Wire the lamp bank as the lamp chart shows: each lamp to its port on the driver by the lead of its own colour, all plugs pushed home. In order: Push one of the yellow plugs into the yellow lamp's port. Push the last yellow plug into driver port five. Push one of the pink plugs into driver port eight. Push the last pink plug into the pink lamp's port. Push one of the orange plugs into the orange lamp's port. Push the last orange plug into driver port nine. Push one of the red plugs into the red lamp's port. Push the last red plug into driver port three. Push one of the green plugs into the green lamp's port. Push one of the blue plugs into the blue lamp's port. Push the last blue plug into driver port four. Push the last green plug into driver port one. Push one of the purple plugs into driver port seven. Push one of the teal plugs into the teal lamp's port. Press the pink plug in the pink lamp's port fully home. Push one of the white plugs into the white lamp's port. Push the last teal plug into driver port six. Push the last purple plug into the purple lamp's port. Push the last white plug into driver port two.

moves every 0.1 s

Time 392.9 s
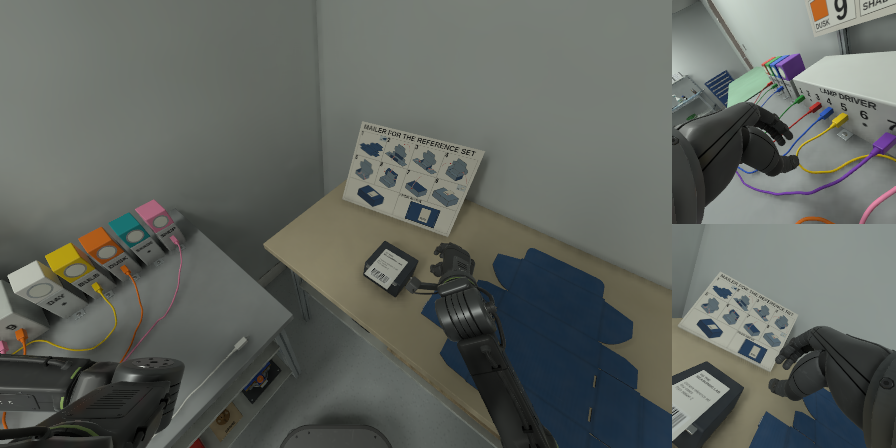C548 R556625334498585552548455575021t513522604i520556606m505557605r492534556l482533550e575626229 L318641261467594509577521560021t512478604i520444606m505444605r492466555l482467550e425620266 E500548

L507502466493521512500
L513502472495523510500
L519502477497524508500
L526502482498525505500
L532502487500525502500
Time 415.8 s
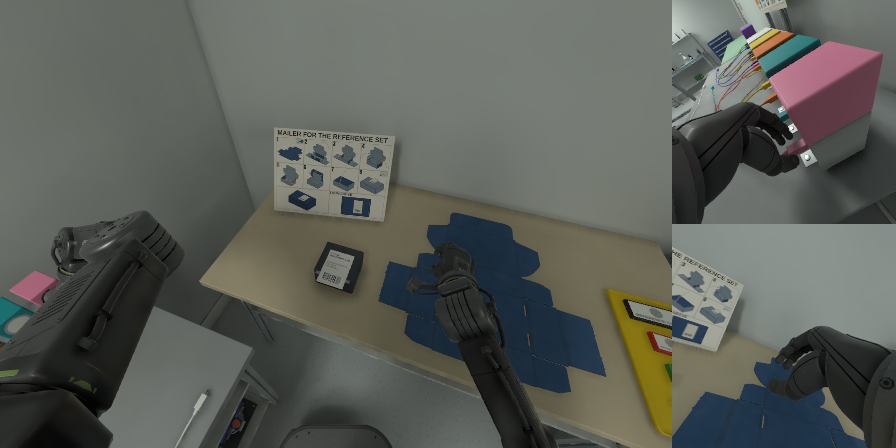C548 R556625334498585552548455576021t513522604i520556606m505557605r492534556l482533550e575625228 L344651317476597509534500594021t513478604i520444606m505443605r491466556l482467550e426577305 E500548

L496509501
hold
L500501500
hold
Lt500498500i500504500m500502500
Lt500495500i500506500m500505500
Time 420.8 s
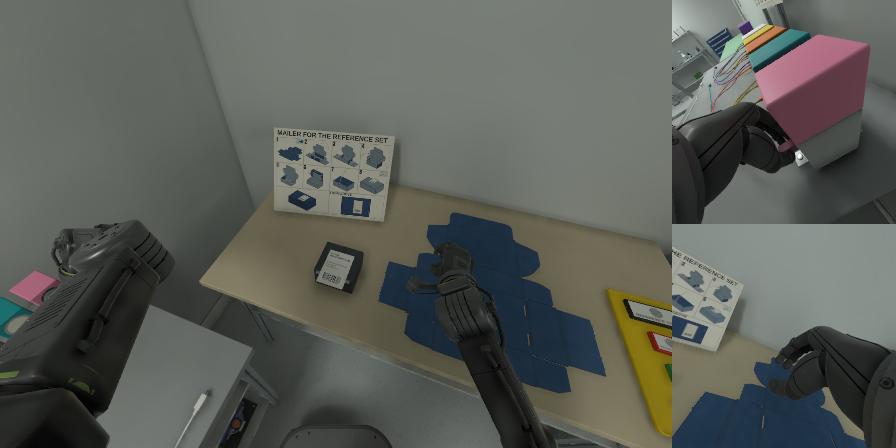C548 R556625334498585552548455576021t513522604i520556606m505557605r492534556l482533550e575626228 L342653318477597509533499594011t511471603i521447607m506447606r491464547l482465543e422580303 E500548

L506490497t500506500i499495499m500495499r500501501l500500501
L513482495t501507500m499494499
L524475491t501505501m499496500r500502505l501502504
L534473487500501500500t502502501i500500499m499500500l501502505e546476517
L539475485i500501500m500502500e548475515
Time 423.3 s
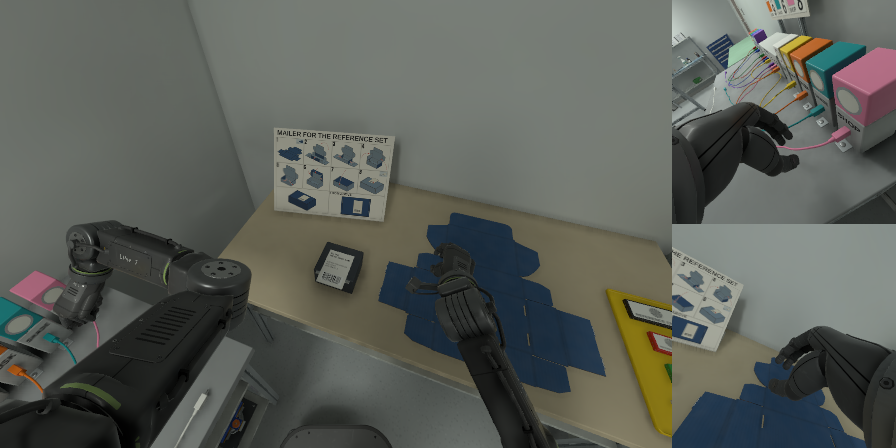C548 R556625334498585552548455575021t513522604i520556606m505557605r492534556l482533550e575625228 L361639311475596510539501592021t513477604i520443606m505444605r491466556l482467550e451596298 E500548

L509496510497518509500e517529475
L510496511497521510500e517532470
L511497512496522510500e514533466
L511497512496523510500e510533463
L511497512496523510500e506532461
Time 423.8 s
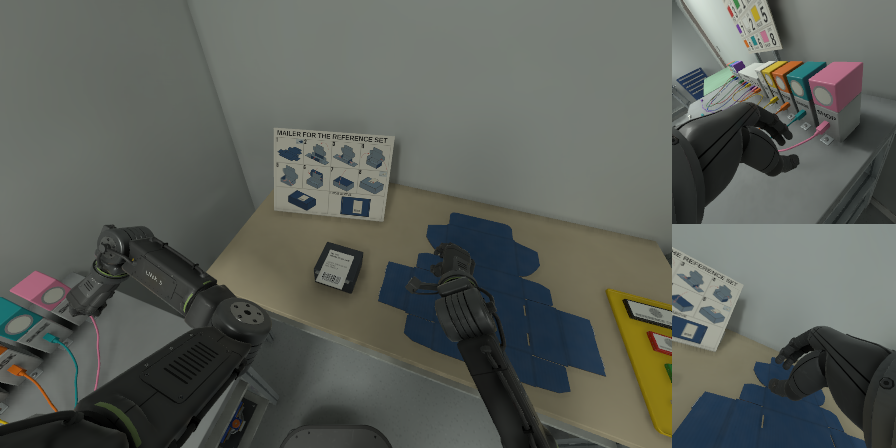C548 R556625334498585552548455575021t513522604i520556606m505557605r492534556l482533550e575626228 L365638317465593513564513576021t513477604i520443606m505444605r491466556l482467550e457609287 E500548

L511497512497523510500e502531460
L511496512497523510500e497529459
L512496513497523511500e492527458
L513496514497523511500e487525457
L514496515498523510500e483523457
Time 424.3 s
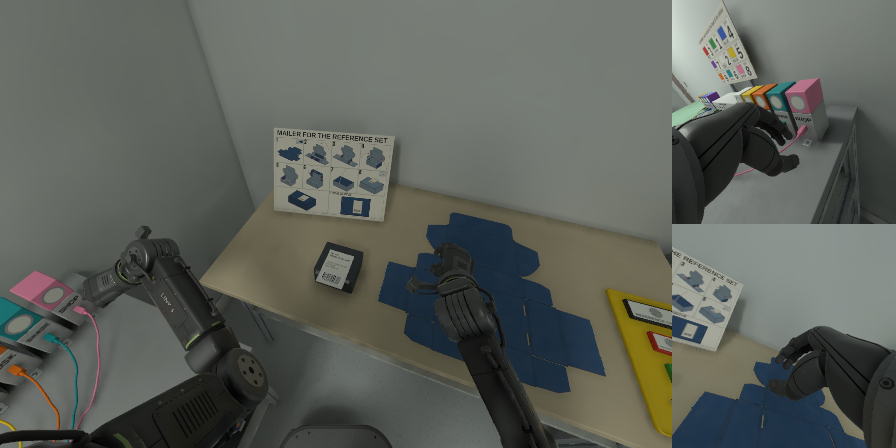C548 R556625334498585552548455575021t513522604i520556606m505557605r492534556l482533550e575626228 L370636323457588521581528551021t513477604i520443606m505444605r491466556l482467550e456621270 E500548

L514496516499523510500e478520458
L515495518499523510500e473517460
L516495519499524510500e469513462
L518495520499524510500e473509466
L520495520500524509500e480506472
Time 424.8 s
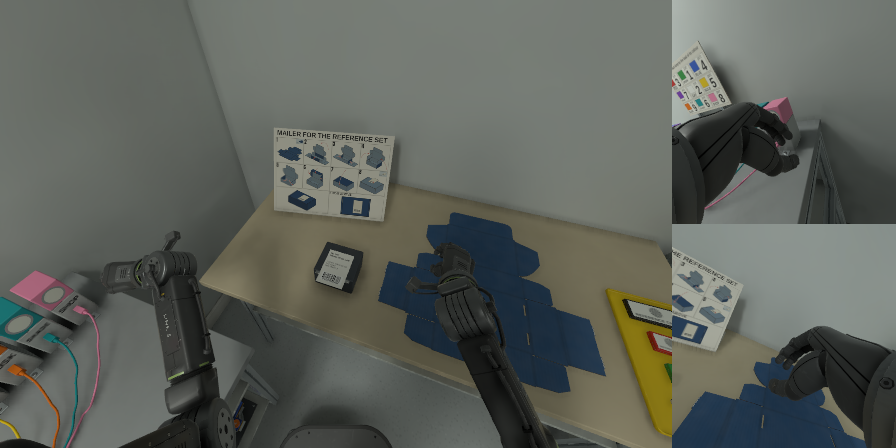C548 R556625334498585552548455575021t513522604i520556606m505557605r492534556l482533550e575626229 L376634331454582534589541522021t513477604i520443606m505444605r491466556l482467550e446628254 E500548

L523494518500524509500
L527493517500524508500e486504475
L531492515500524507500e477503473
L535492512500525506500e466500471
L540492509500525505500e462498472
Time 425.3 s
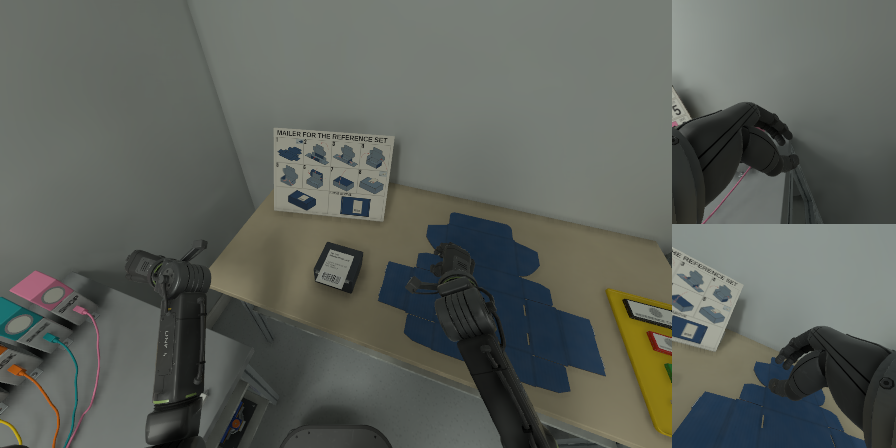C548 R556625334498585552548455575021t513522604i520556606m505557605r492534556l482533550e575626228 L389632339460578549586550491021t513477604i520443606m505444605r491466556l482467550e438629243 E500548

L544492507499526503500e469497474
L548492504498525502500e478497478
L550492501498525502500
L550491498497525502500
L550491495496525501500
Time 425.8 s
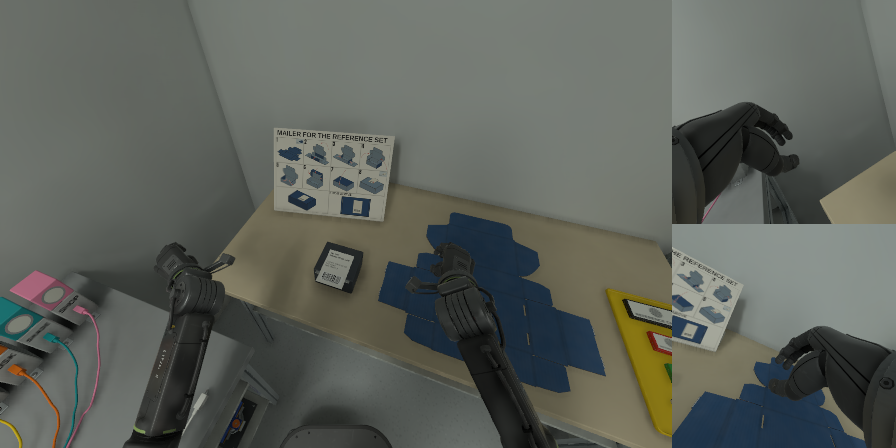C548 R556625334498585552548455575021t513522604i520556606m505557605r492534556l482533550e575626229 L410629340476579557575552460021t513477604i520443606m505444605r491466556l482467550e429628233 E500548

L550491491495525501500
L550491488494525500500e482494485
L550490486494525500500e479493488
L548491485494524500500e480493492
L541492486494520500500e484495496
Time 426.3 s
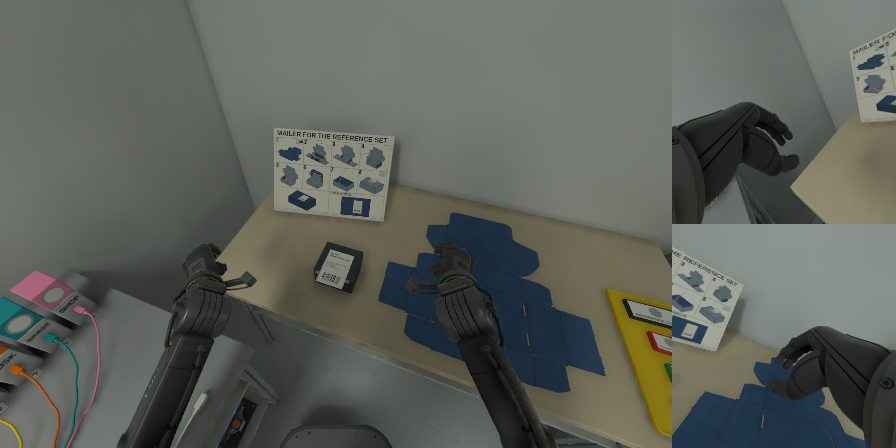C548 R556625334498585552548455575021t513522604i520556606m505557605r492534556l482533550e575626229 L432626335495584555556548432021t513477604i520443606m505444605r491466556l482467550e423626228 E500548

L532493489495516500500
L520495493497510499500
hold
hold
L500498499500501500500
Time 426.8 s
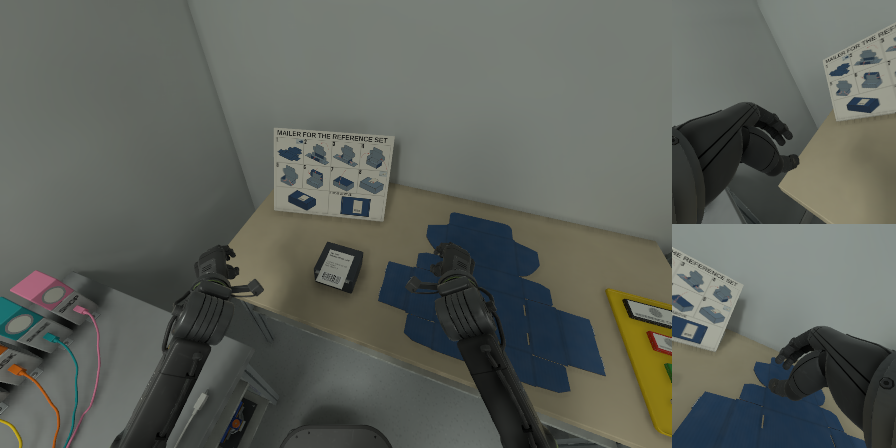C548 R556625334498585552548455575021t513522604i520556606m505557605r492534556l482533550e575626229 L439625333502586552548544425021t513477604i520443606m505444605r491466556l482467550e420625227 E500548

hold
hold
B499498499
B495490494
B488478486
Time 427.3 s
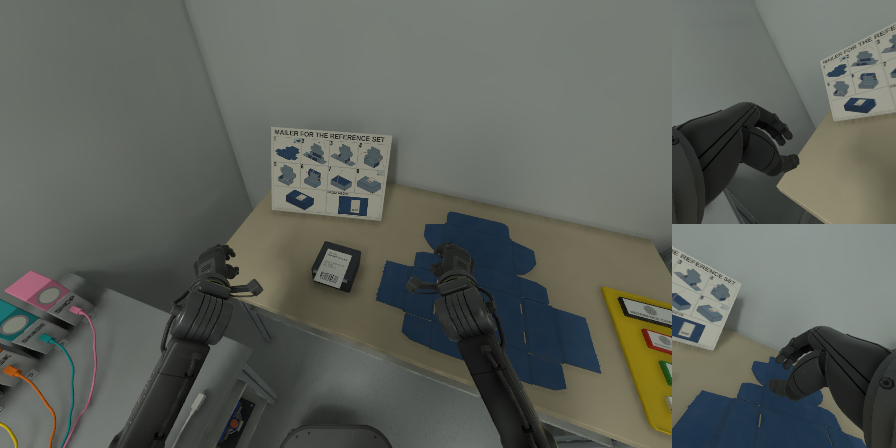C548 R557625334499585552548455576021t513522604i520556606m505557605r492534556l482533550e576625229 L440625332503586551548544424021t513477604i520443606m505444605r491466556l482467550e420625227 E500548

B480466478
L507497496 B474456472
B471450468
B470448467
B471450469
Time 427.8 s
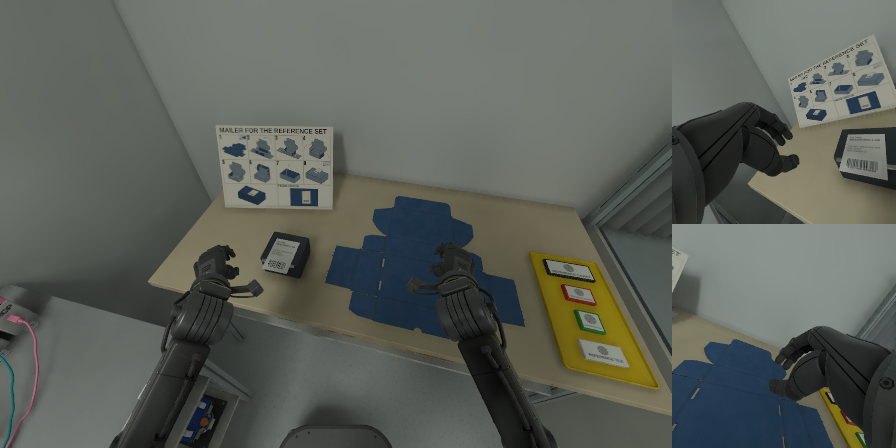C548 R556625334498585552548455575021t513522604i520556606m505557605r492534556l482533550e571625231 L438625333502586552548545424021t513477604i520443606m505444605r491466556l482467550e416625228 E500548

B475455472
B480464477
B487476485
B494489493
hold
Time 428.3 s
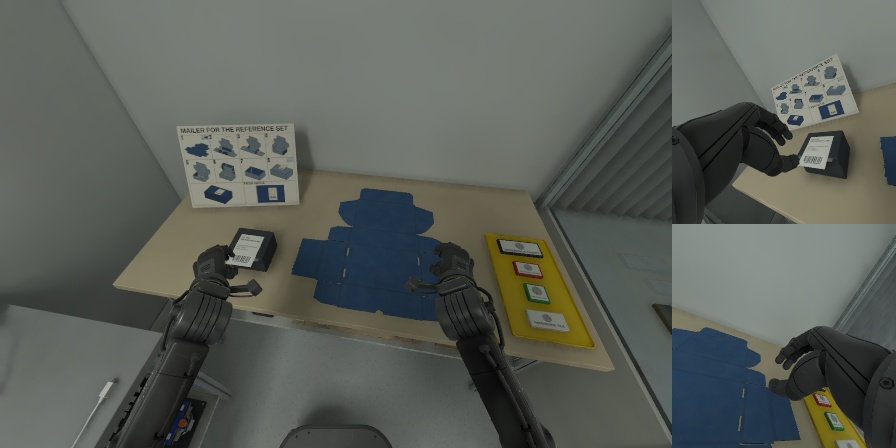C548 R555625335498585552548455575021t513522604i520556606m505557605r492534556l482533550e573626230 L438625333502585552548545425021t513477604i520443606m505444605r491466556l482467550e417625228 E500548

hold
hold
hold
hold
hold
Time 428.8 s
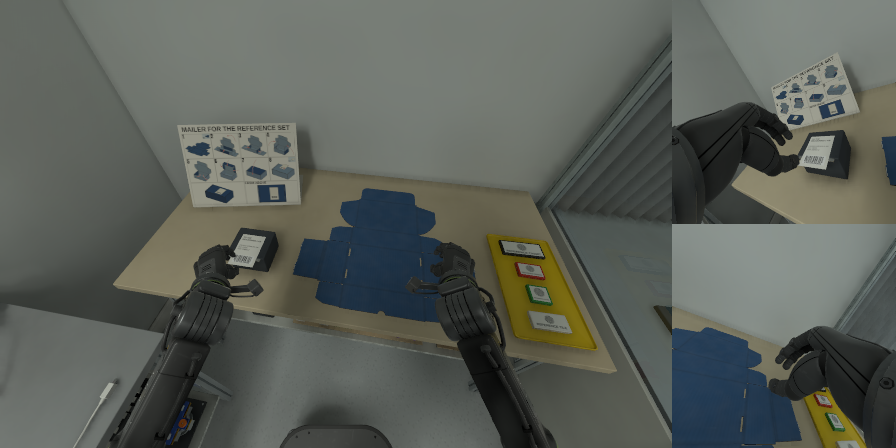C548 R556625334498585552548455575021t513522604i520556606m505557605r492534556l482533550e574626229 L439625333502586552548545424021t513477604i520443606m505444605r491466556l482467550e419625228 E500548

hold
hold
L488502493499496498500
L477505485498491497500
L463509476496486494500
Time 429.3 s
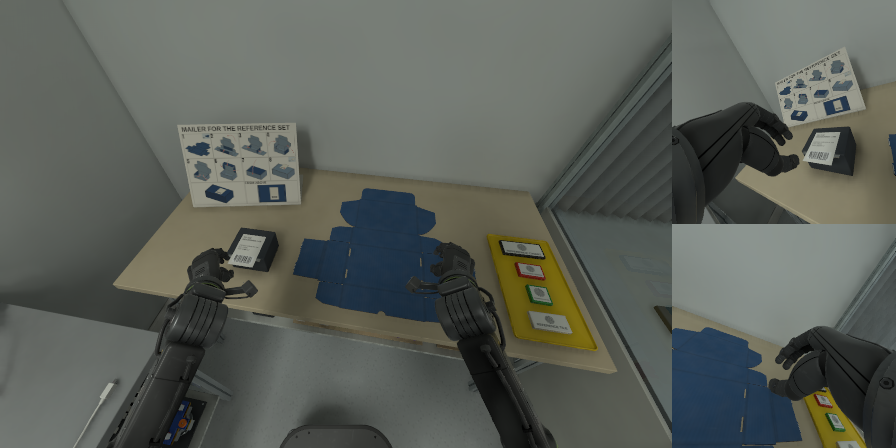C548 R556625334498585552548455576021t513522604i520556606m505557605r492534556l482533550e575626229 L434626330501586551553542427021t513477604i520443606m505444605r491466556l482467550e419625225 E500548

L452511470495482493500
L446512466495479492500e498492469
L443513464494478492500e498491469
L444514461494477492500e500490469
L446514458494477492500
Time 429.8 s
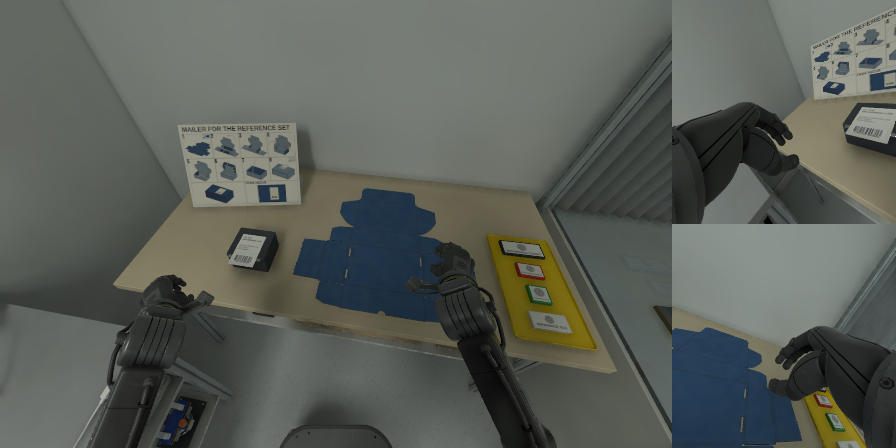C548 R556625334498585552548455575021t513522604i520556606m505557605r492534556l482533550e575626229 L412632316499590544576529442021t513477604i520443606m505444605r491466556l482467550e418621213 E500548

L448514455494477492500
L450513452494478492500
L453513449494478492500
L456513446494479492500e508486468
L459513444494479492500e509484468
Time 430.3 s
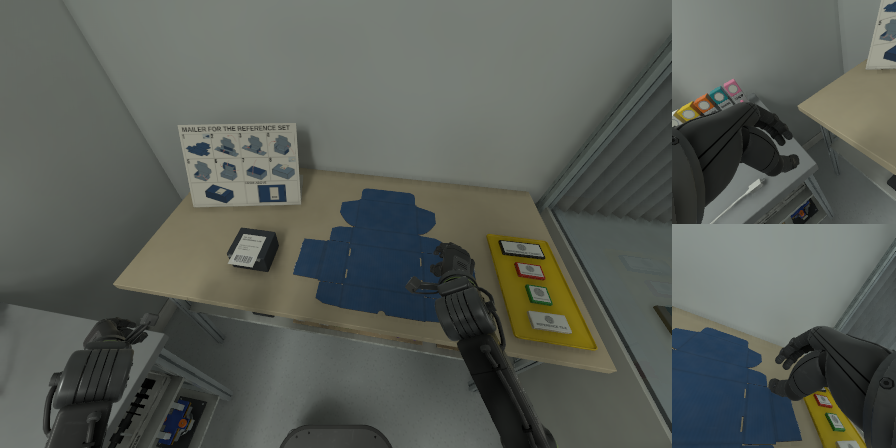C548 R556625334498585552548455575021t513522604i520556606m505557605r492534556l482533550e575626229 L393637296498593536593515467021t513477604i520443606m505444605r491466556l482467550e421616200 E500548

L462512442494479493500e510483468
L463512441494479493500
L465513440494480493500e510482472
L467517444495482493500e501477472
L471521451496484494500e498479477
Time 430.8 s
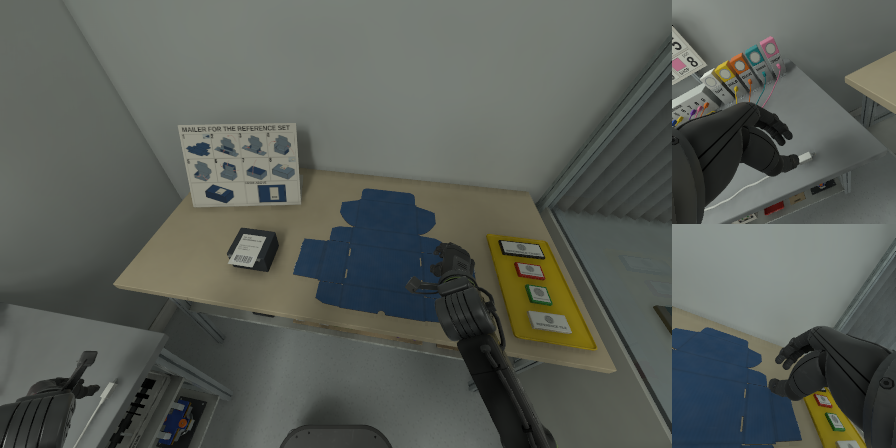C548 R556625334498585552548455575021t513522604i520556606m505557605r492534556l482533550e575626229 L378644273500596528600503492021t513477604i520443606m505444605r491466556l482467550e425609187 E500548

L480523466497489496500e500487486
L489522481498493498500e504496495
L495517491
L499512497
hold
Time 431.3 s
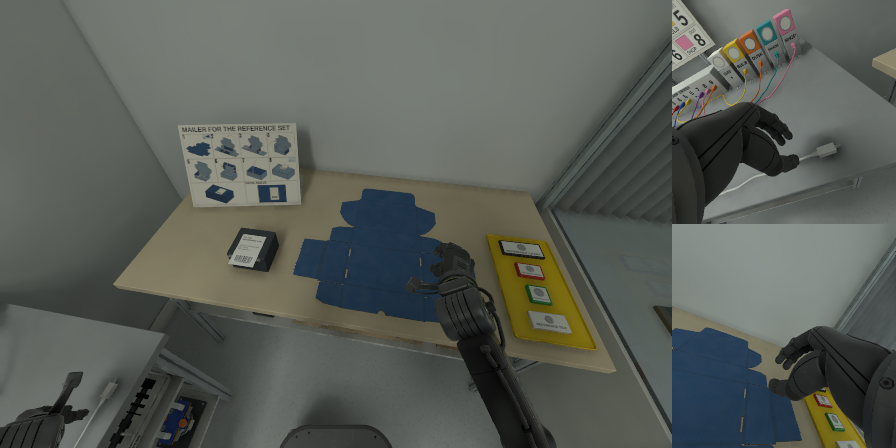C548 R556625334498585552548455575021t513522604i520556606m505557605r492534556l482533550e575626229 L374651266500597526600500501021t513477604i520443606m505444605r491466556l482467550e426606183 E500548

hold
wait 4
L500500500
L500500501
hold
hold
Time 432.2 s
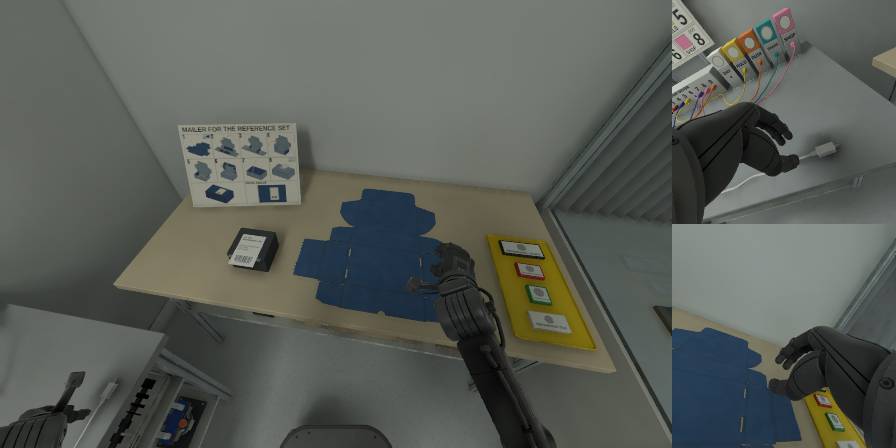C548 R556625334498585552548455575021t513522604i520556606m505557605r492534556l482533550e575626229 L374652266500597526600500501021t513477604i520443606m505444605r491466556l482467550e426606184 E500548

L500500500
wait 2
L501505508500504500500
L502512516500508500500
L503520525500513500500
L503525528500514500500
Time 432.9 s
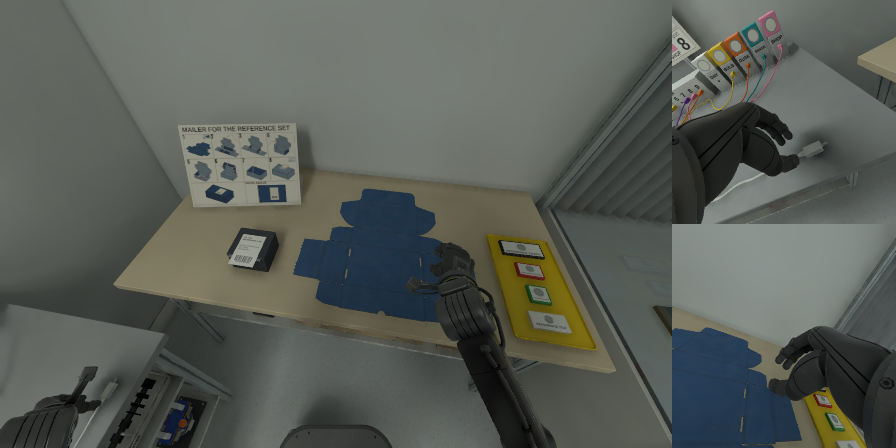C548 R556625334498585552548455575021t513522604i520556606m505557605r492534556l482533550e575626229 L374656272502597526600500491021t513477604i520443606m505444605r491466556l482467550e424607186 E500548

L503525522500511500500
L502522513e493505509
L501514505500503500500e497503504
Le498501501
hold
